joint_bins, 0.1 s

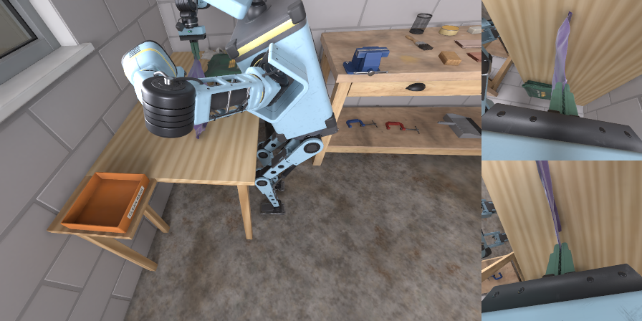R joints 151 42 -108 118 -61 75 -20, 410 -136 1070, 0 17 -98, 100 0 0, 2. L joints 149 55 -113 123 -53 54 146, 408 127 1065, 0 -58 -82, 100 0 0, 2. Torso joints 415. Base. Camera 49 820 1481, 14 -62 -77, -99 -12 -8

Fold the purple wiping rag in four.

122 125 126 118 125 126 121 1 121 123 127 117 128 127 120 0 129 128 128 128
